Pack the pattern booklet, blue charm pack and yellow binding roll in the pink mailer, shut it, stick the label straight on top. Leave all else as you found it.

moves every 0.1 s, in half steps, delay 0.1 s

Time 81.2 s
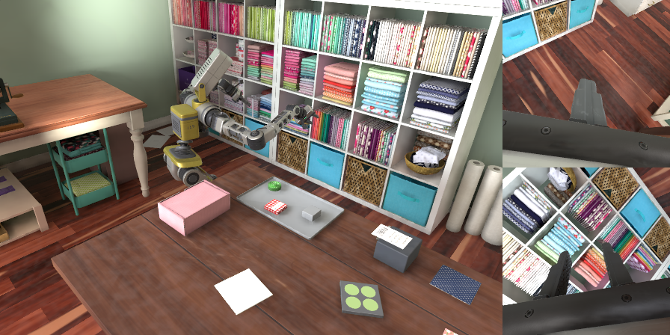C529 R599689739568547556437577513042e511686661 L507698824579561495494500400000e416674883

B570496428
B571495427
B573495426
B574495425
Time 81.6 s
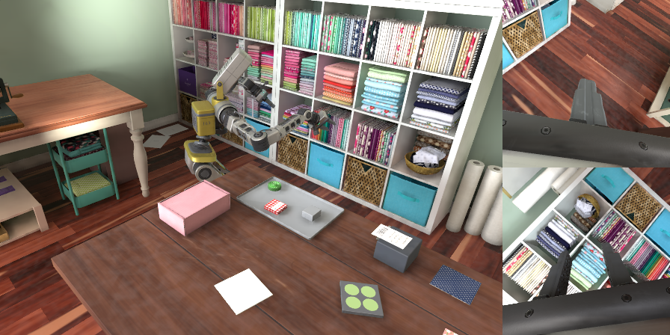C529 R618689715579547540441577526042e516686658 L547698817576561478472500404000e470674894

B575495423
B576494423
B576494423
B575494423
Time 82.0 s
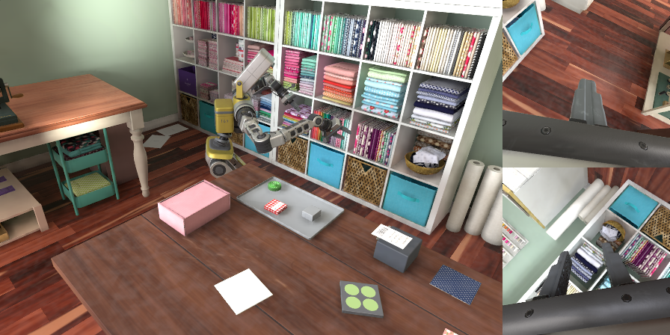C529 R633689685586547521449577538042e520686653 L587698801569561461451500413000e529674893

B575495423
R498500498 B575495424
B574495425
B572495426
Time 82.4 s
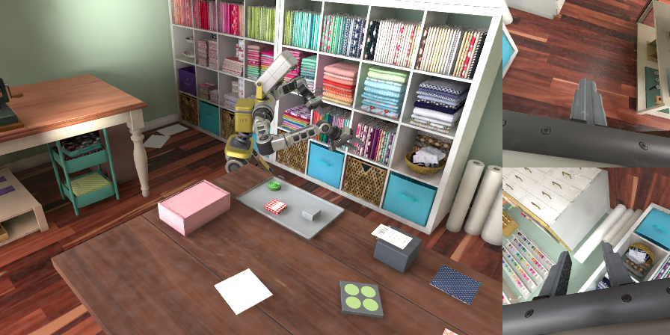C529 R640689652588547500459577549042e523686647 L622698776558561447433500426000e587674879

B570495428
R500500500 B568496430
B566496432
B564496434
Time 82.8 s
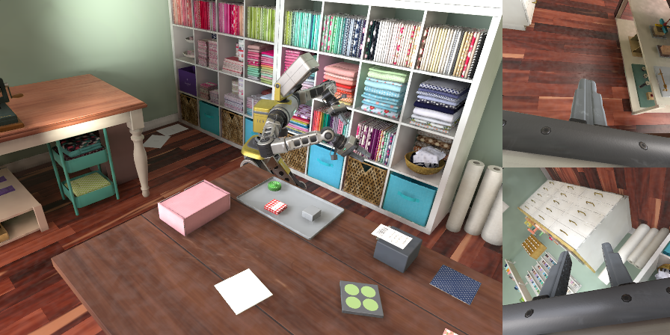C529 R640689621586547482470577557042e524686641 L648698745545561435418500442000e637674854

R500500500 B562496437
B559497441
B555497444
L500500502 B551498447
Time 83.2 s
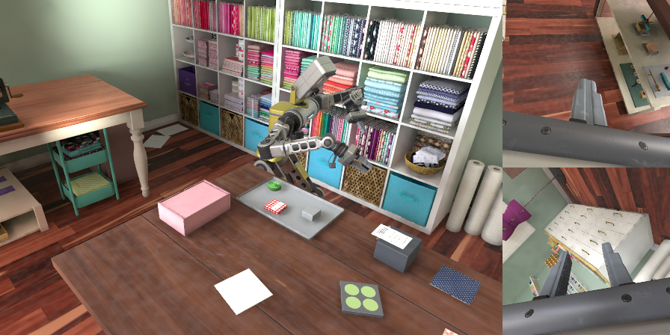C529 R634689595581547466481577561042e524686635 L666698715533561428409500458000e675674823

B548498451
B544498455
R502500500 B540498459
B536499463
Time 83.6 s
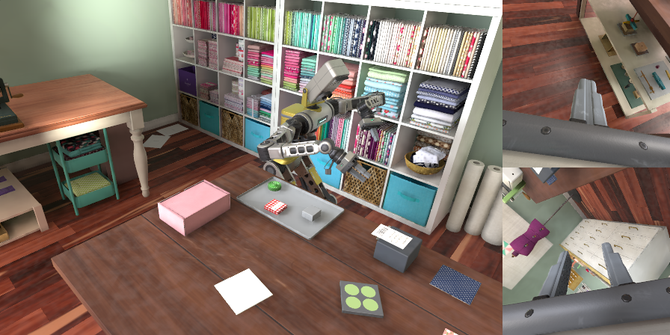C529 R626689575576547455490577563042e523686631 L675698690522561424404500472000e701674794

B532500468
B527500473
B523499477
B518499482
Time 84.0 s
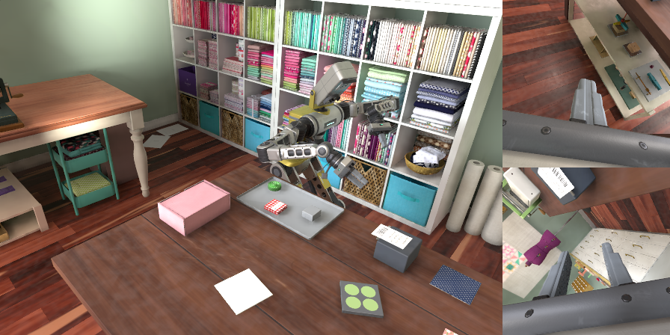C529 R621689564571547448496577564042e523686628 L679698673515561423402500481000e715674773

R502500500500498500500 L500500502 B513500486
B508500491
hold
hold
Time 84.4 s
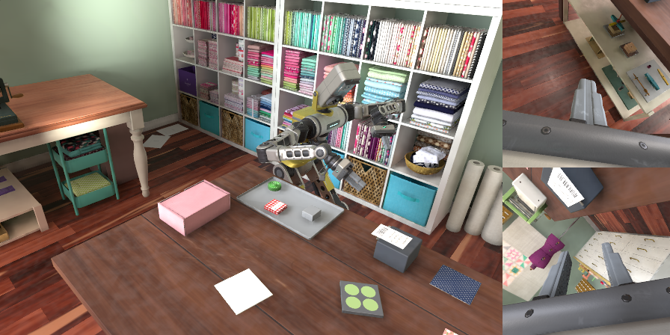C529 R618689559570547446498577564042e522686627 L680698667512561422401500485000e721674764

hold
hold
hold
R499512476488492503500
R497522451477484507500
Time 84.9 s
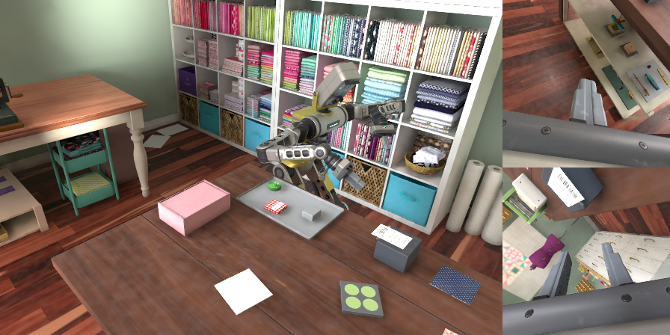C529 R618689559570547446498577564042e522686627 L680698667512561422401500484000e721674764

R495530441473482509500
R496528443471482509500
R494526443471482509500
R496526443471482509500
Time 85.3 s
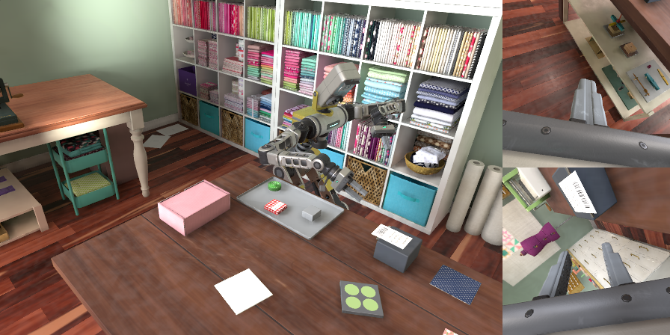C529 R617695548574541447486587548042e525688625 L680698667512561422401500484000e721674764

R494526443471482509500
R496526447473482507500
R498518468481488504500
hold
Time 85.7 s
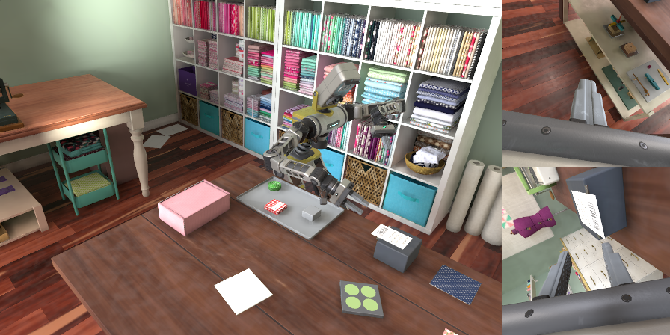C529 R616700536579535449477593527042e531692622 L680698667512561422401500484000e721674764

hold
R500500500
hold
R502504498
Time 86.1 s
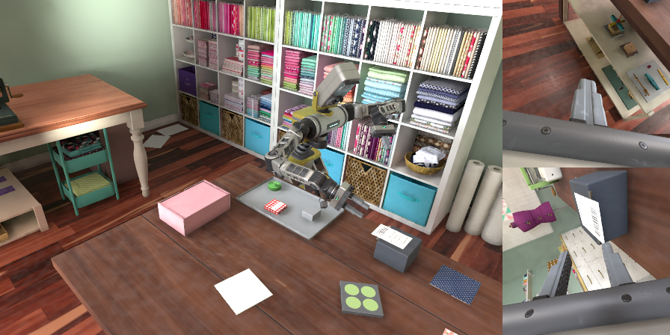C529 R616701534580533450476594523042e532693621 L680698667512561422401500484000e721674764

R516530486
R529556473
R534556470
R529534473
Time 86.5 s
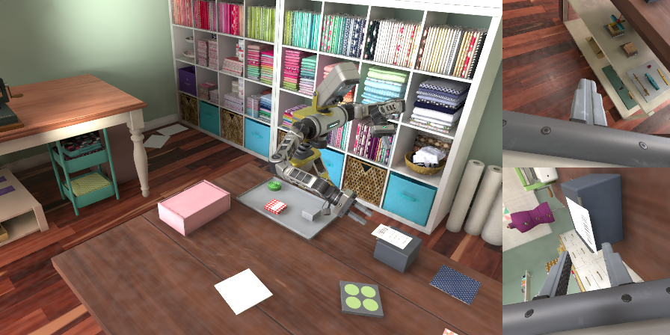C529 R620709531580533450475594523042e537696620 L680698667512561422401500484000e721674764

R527516477
R527506475
R525500475
R525500477
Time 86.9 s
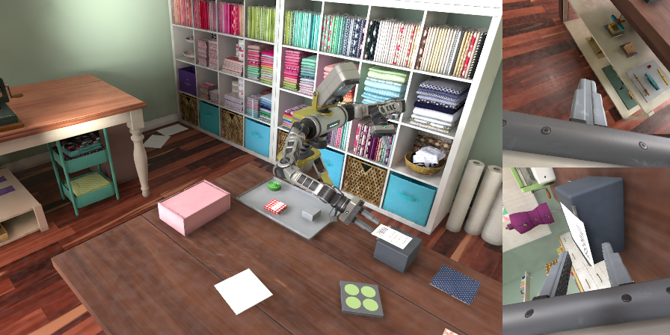C529 R626712525580533450475594523042e547699617 L680698667512561422401500484000e721674764

R516500486
hold
hold
hold
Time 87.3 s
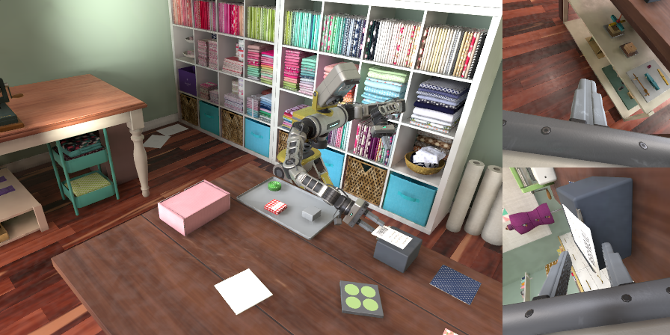C529 R629712523580533450475594523042e553699615 L680698667512561422401500485000e721674764

R500500500500500502460
R500500500500500502460
R500500500500500500470
hold
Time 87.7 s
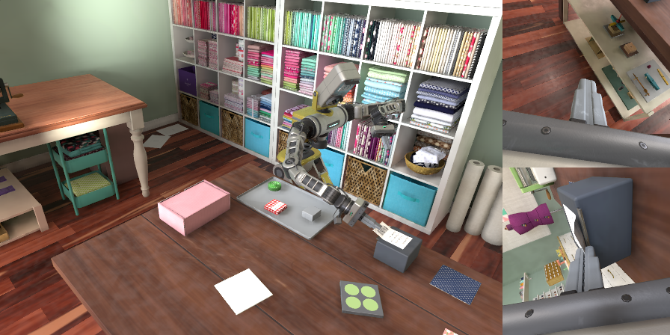C529 R629712523579534449475594523000e553699615 L680698667512561422401500485000e721674764

hold
hold
R502484496
R507464495
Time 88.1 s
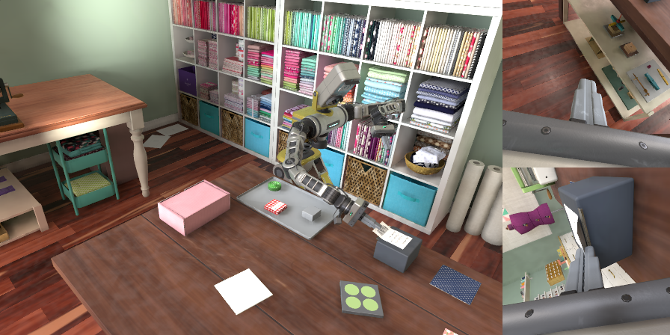C529 R629712523580533450475594523000e553699615 L680698667512561422401500485000e721674764

R509446493
R509446495
R504436496
R504430504
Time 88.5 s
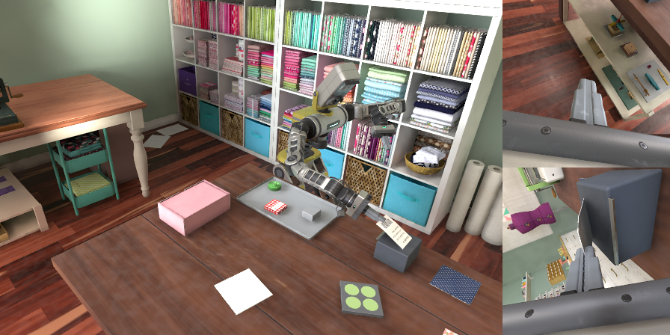C529 R630701522580534450475594523000e556694614 L680698667512561422401500484000e721674764

R504442535500492502500
R504462567500484504500
R502480593500480504500
R502490611500476504500
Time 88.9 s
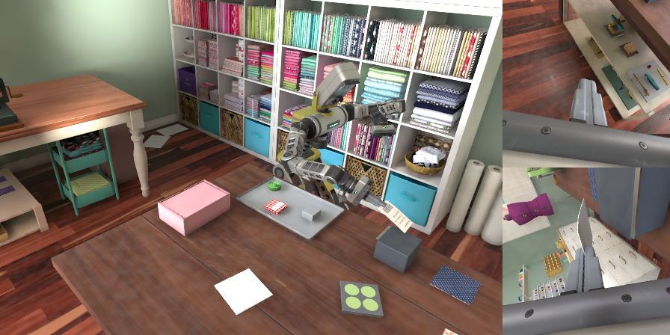C529 R631690531582535455472594521000e551690614 L680698667512561422401500485000e721674764

R503494617500474504500
R503494617500472504500
R503494617500472504500
R501492617500472504500
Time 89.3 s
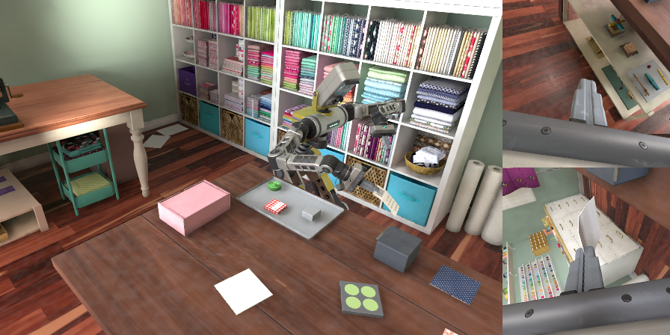C529 R631688556588537471465593514000e536690619 L680698667512561422401500485000e721674764

R501494619499474506500
R501494619499474506500
R501492617500472504500
R501492617500472504500
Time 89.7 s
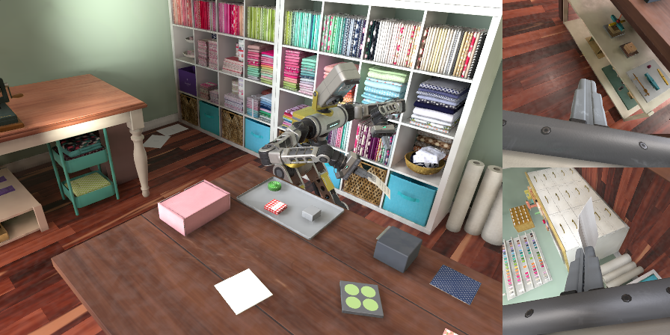C529 R631687581590541487460591507000e525688625 L680698667512561422401500485000e721674764

R501494617500472504500
R501494617500472504500
R499492617500474504500
R498492608500476504500
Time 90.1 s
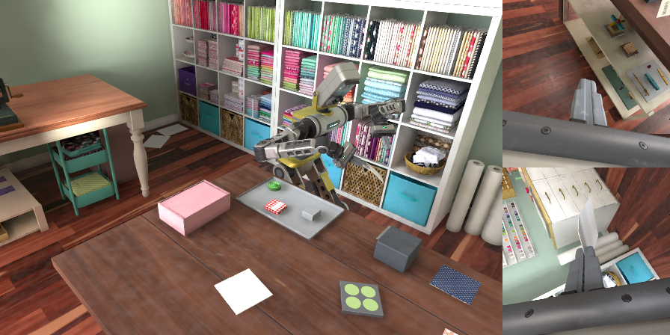C529 R631686606590544504456590498000e519685629 L680698667512561422401500484000e721674764

R498494568500484504500
hold
hold
R502500498
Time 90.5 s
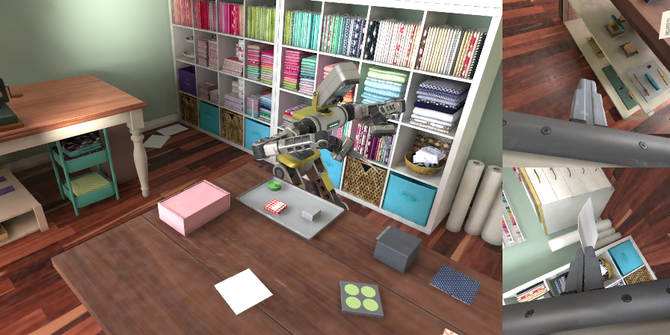C529 R631685618588546512455589493000e517684631 L680698667512561422401500484000e721674764

hold
B497500503
B493500508
B488500513
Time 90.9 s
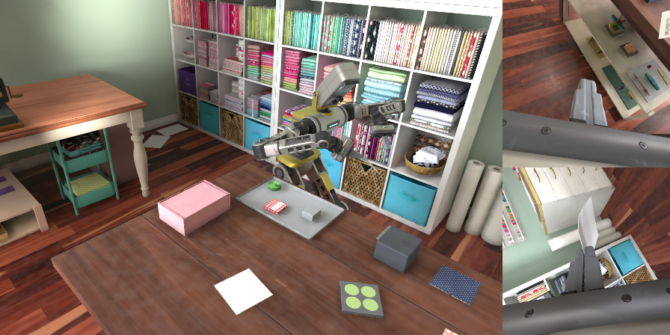C529 R631685618588546513455589493000e518684631 L680698668513561422401500484000e721674764

B483500519
B477499524
B472499530
R500500502 B468499535
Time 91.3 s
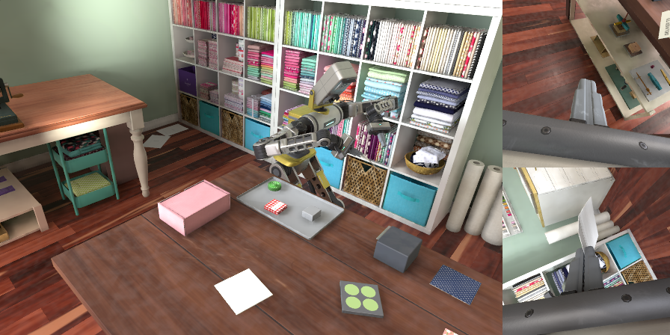C529 R632685626587546518455589490000e518684632 L678698679517561423402500478000e714674776

L502500502 B464499540
B459498544
B455498549
B451498554
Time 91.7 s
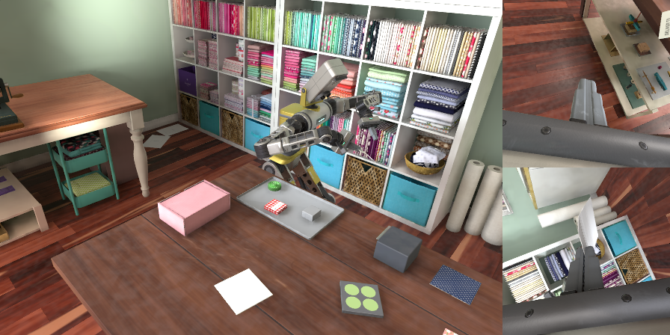C529 R634685642584546529457589485000e520684633 L673698700527561426406500466000e697674800

B447497558
B443497561
B440496565
B438496569
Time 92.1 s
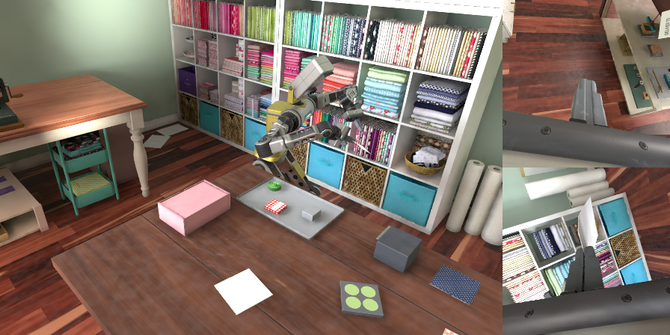C529 R632685666578546543460589477000e521684637 L660698730539561431413500450000e668674831

R500500500 B435496572
B432496574
B430495576
R500498500 B428494578
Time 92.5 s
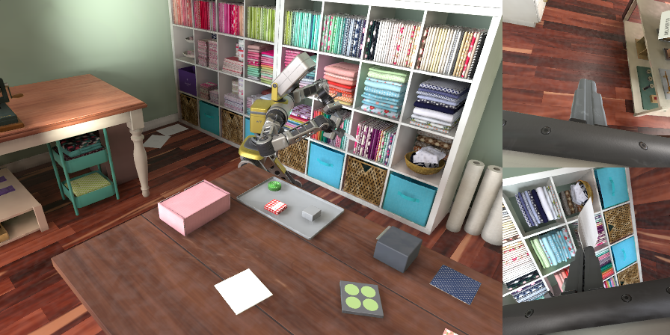C529 R624685693566546559466589469000e523684641 L638698762553561442426500432000e625674862

L500500500 B427494580
B426495581
B426495582
R500500500502498500500 B425494582
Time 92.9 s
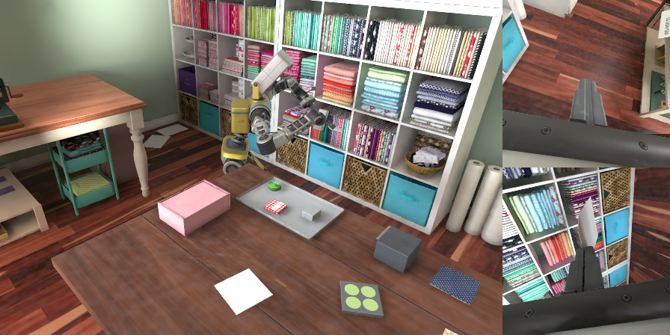C529 R609685721550546573474589462000e523684646 L606698791566561456445500417000e569674884

B424494582
R498502498500500500500 B425494582
B426494582
B427495581
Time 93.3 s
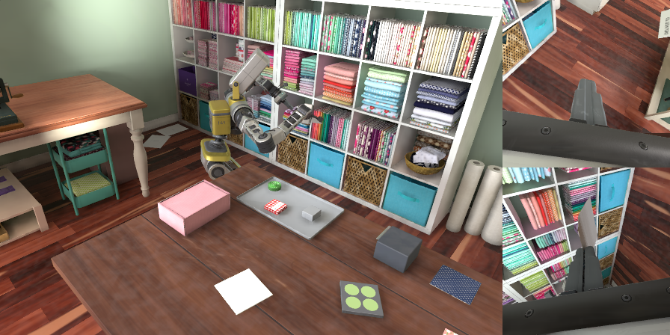C529 R587685745530546584485589457000e522684651 L567698812575561473467500406000e508674893

B428495579
B429495577
B431495575
B434496573
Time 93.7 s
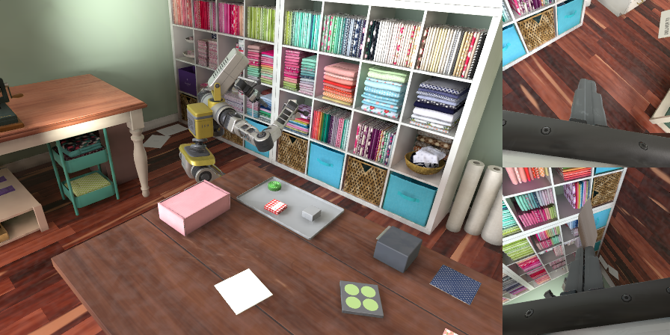C529 R561685762510546589495589455000e520684655 L526698822579561492490500401000e449674888

B436496570
B439496566
B442496563
R502500498 B446497559
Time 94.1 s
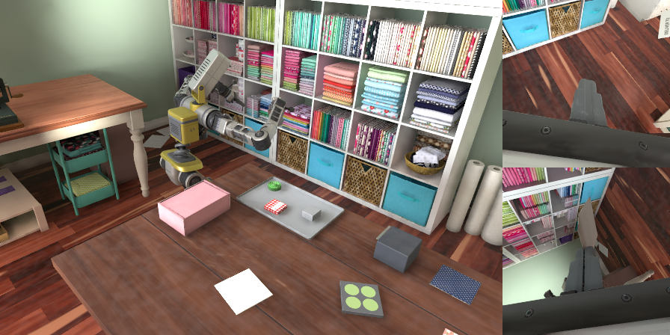C529 R535685771491545589504589455000e517684658 L488698823579561508510500401000e399674871

B450498556
B454498551
L502500498 B457498547
L502500498 B461499542
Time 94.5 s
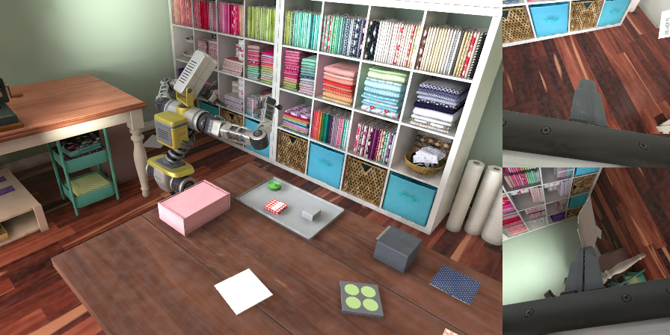C529 R515685775477546586512589456000e515684661 L460698818576561521526500404000e363674850

B466499537
B471499531
B476499526
R502500498 B481500521
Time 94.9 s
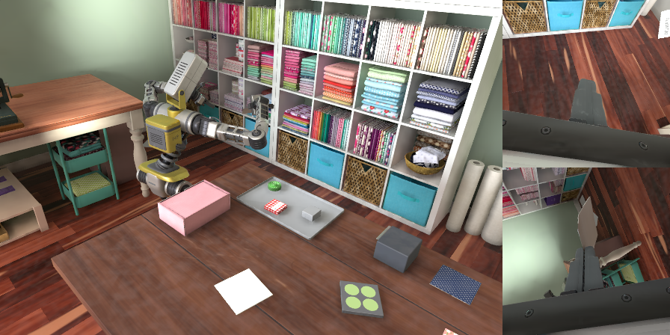C529 R501685775468545583516589458000e513684662 L442698812574561529537500407000e340674833

B486500516
L502500500 B491500510
hold
B499500499
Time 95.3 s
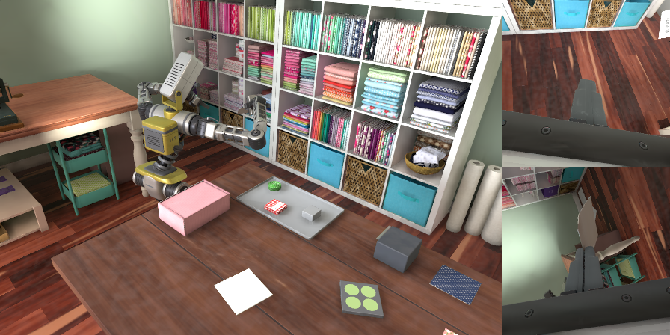C529 R496685775465545582518589458000e512684662 L435698810572561532540500409000e331674825

B500500494
B499500489
B498500483
B498500478
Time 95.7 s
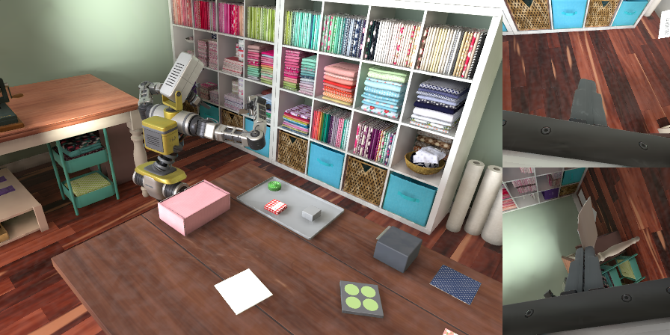C529 R497685772466546582517589458000e511684660 L437698809573561530538500408000e333674825

R500500498 B498500473
R500500498500502500500 L502500500 B497500469
R500500498 B496500464
L500500498 B496500458
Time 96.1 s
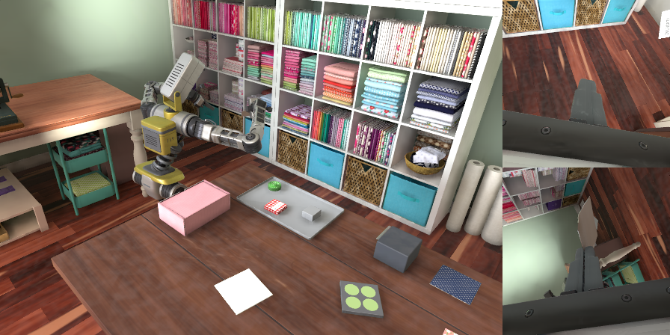C529 R501685762474545585513589456000e506684650 L445698803575561524530500405000e341674829

B496500453
B496500450
B496501446
B496501441
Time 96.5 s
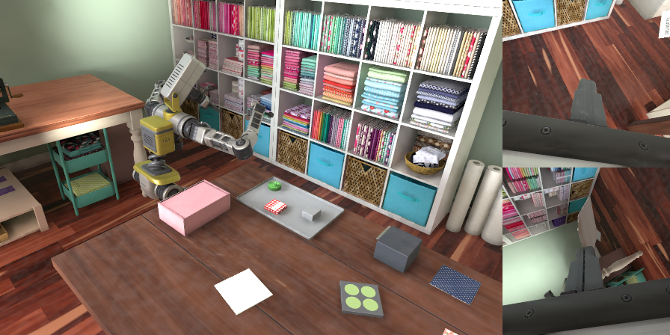C529 R506685744487545588507589455000e495684633 L456698793578561513516500401000e357674833

B495500437
R500500498 B494500434
L500500498 B494500431
B494501428
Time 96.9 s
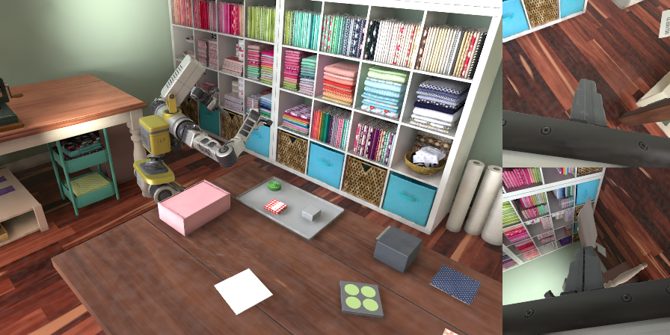C529 R508685720504545589498589455000e477684613 L469698778579561498497500400000e378674835

B494501425
L500500500 B494500422
B494500420
B493500418
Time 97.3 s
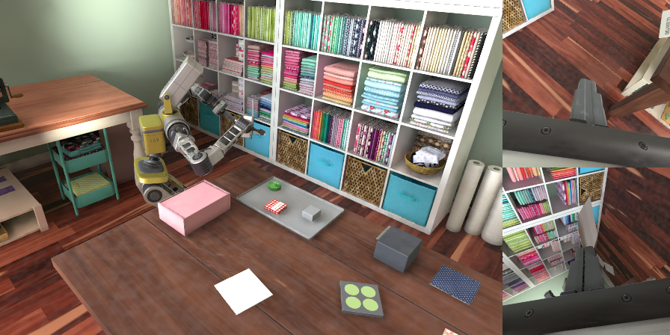C529 R505685691524545586488589456000e451684595 L480698756576561480475500403000e404674833

R500500500 B493501416
B493501415
B493501414
B493500413
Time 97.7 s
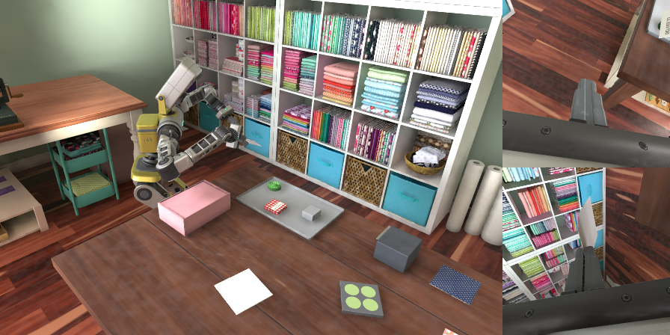C529 R494685661545545577477589461000e417684581 L486698730569561461451500413000e432674824

B493500412
B493501413
B493501413
B493501413
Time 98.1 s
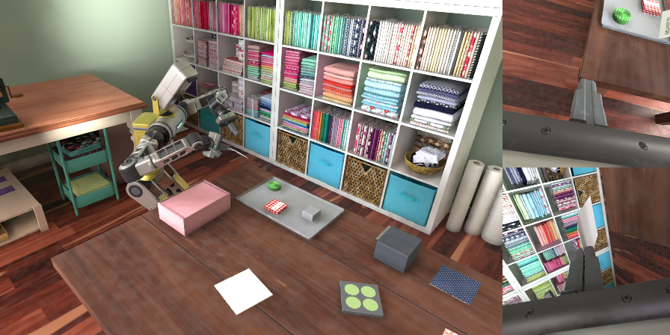C529 R475685633563545563468589468000e380684577 L485698703556561445430500428000e457674807

B493500414
B493500415
B493500417
B493501418
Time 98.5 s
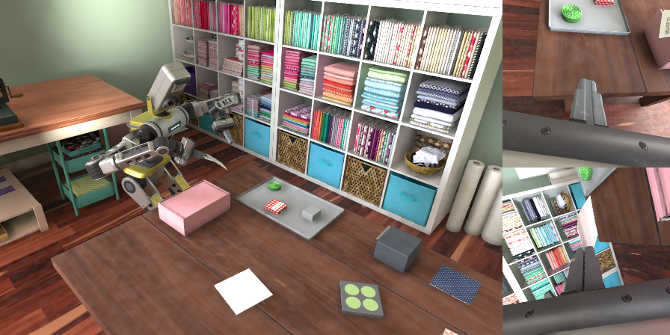C529 R450685612577545545461589477000e344684582 L477698677540561432414500449000e477674784

B494501420
B494501422
B494500426
B494500429
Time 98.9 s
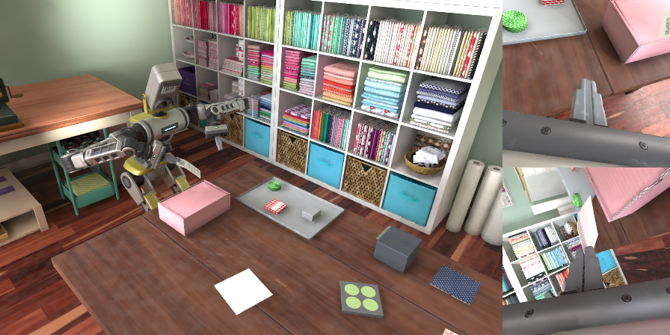C529 R423685599585545525456589487000e312684595 L465698655523561425405500470000e490674760

B494500431
B495501434
B495500438
R502500500 B495500442
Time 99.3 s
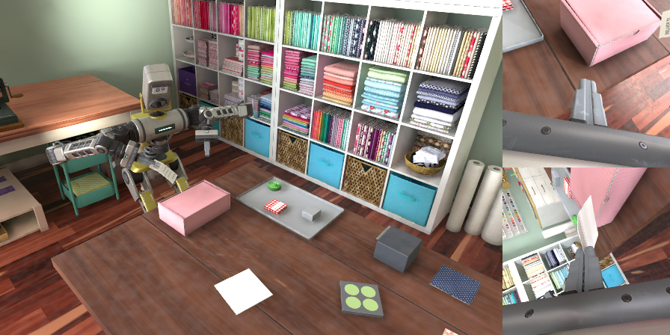C529 R397685593589545507455589496000e287684612 L450698640508561421400500490000e496674736

B495500446
B496501451
B497500455
L502500500 B497500459
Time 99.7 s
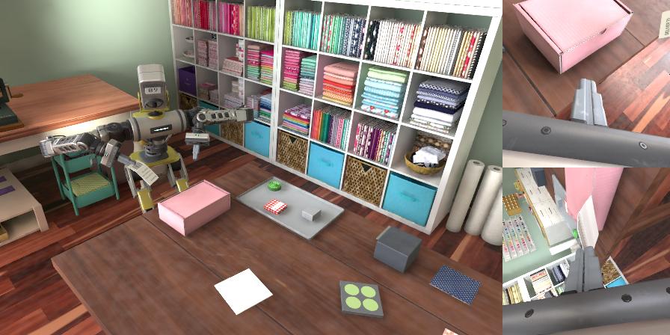C529 R377685592589545493455589503000e271684628 L436698630495561421400500506000e497674717

B497500464
R502500500 B497500469
B498500474
B498500479
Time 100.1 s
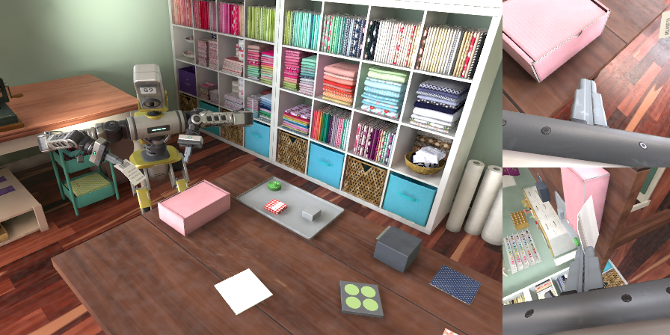C529 R364685593588545484455589508000e262684641 L427698625487561422401500516000e496674704

B499500485
R502500500 L502500502 B499500490
B500500495
hold
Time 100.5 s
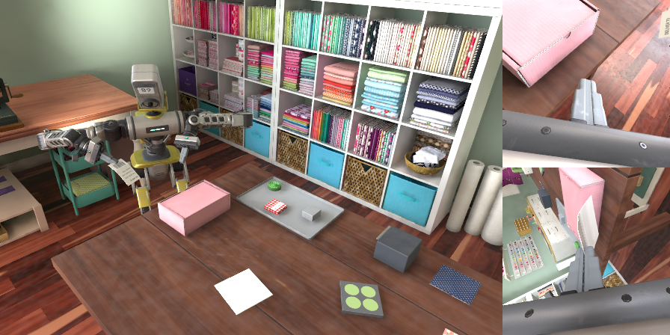C529 R359685594587545480456589510000e258684647 L423698623484561423402500520000e495674699

hold
hold
R506500499 L504500496
R544504489500506498500 L522500480500506500500
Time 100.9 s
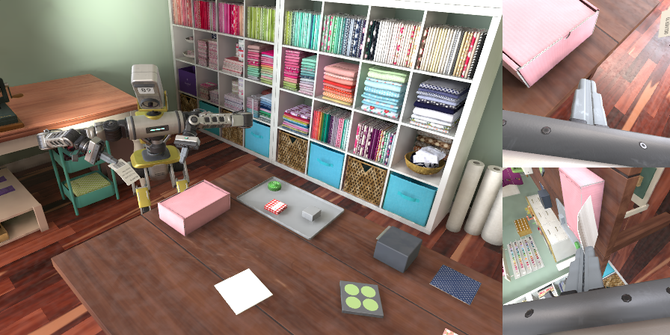C529 R359685594587545480456589510000e258684647 L423698623484561423402500521000e495674699

R583508477500512496500 L542502463502510500500
R606510474500512496500 L554504454502512500500
R608508472500512496500 L554502454500514500500
R606506472500514496500 L554500454500514500500
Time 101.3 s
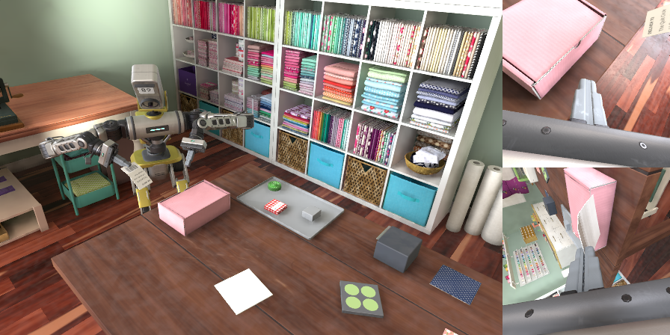C529 R377686590586544475458590513000e267689634 L432699615478562425404500528000e497677703

R606508472500514496500 L554500454500514498500
R604510472501514494500 L552502454502514498500
R604510472501514494500 L552502454502512498500
R604510472500516496500e598504453 L554500454500512500500e497502492
